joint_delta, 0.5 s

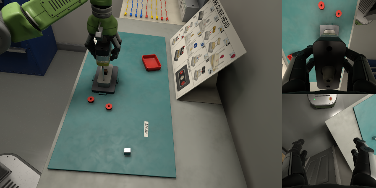R joints -33 18 61 29 126 140 69, 523 93 190, 0 0 -100, 0 100 0, 126, tips 18 -74 147, 18 74 147, -18 74 147, -18 -74 147. L joints 59 3 55 57 115 153 84, 318 598 148, 0 0 -100, -88 -47 0, 36, tips 18 25 146, 18 -27 146, -18 -27 146, -18 25 146. Torso joints 818. Base. Camera 662 178 580, -25 59 -77, 86 50 11

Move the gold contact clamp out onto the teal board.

R500500497508495508494500 L463627402436566421604485t500462478i500552466m500553465r500449466 T499 B500500500
